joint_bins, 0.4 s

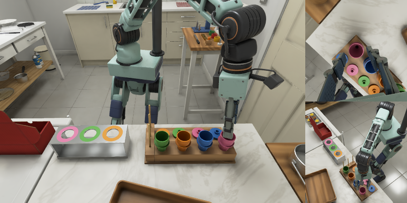R joints -52 42 -10 68 13 62 -34, 461 490 156, 6 17 -98, 96 -26 1, 57. Torso joints 351. Camera 853 359 533, -75 -21 -63, -25 97 -2

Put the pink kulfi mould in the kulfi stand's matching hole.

128 135 130 136 129 113 127 105 128
